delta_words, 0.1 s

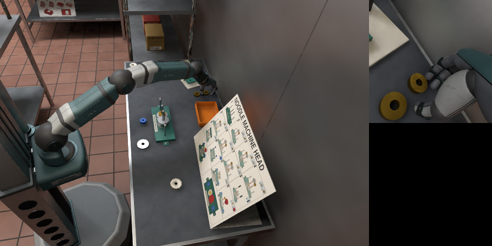R 183 868 1024, 0 100 0, 84 0 54, 39, tips 16 23 124, 24 82 125, 7 73 124. Base. Camera 883, 5 73 68, 100 -7 0

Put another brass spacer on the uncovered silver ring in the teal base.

R away 2 tipaway 0 close 7t500501499i499494500m500500500
